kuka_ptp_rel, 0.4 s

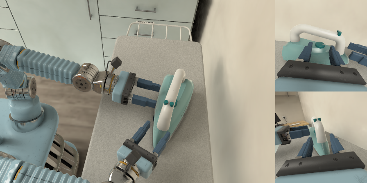R joints -11 32 -22 59 82 69 85, 692 -124 969, 48 88 0, 88 -48 5, 54. L joints -78 39 -71 86 28 -2 169, 677 1 976, 99 -14 -8, -14 -99 -1, 54. Torso joints 240. Camera 661 -471 1574, -5 63 -78, 99 11 2

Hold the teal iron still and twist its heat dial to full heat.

R: PTP_REL {A1 -1.48, A2 3.25, A3 0.97, A4 -3.08, A5 0.20, A6 -2.84, A7 0.76}
L: PTP_REL {A1 8.94, A2 3.04, A3 5.61, A4 -8.60, A5 1.02, A6 2.26, A7 -0.33}
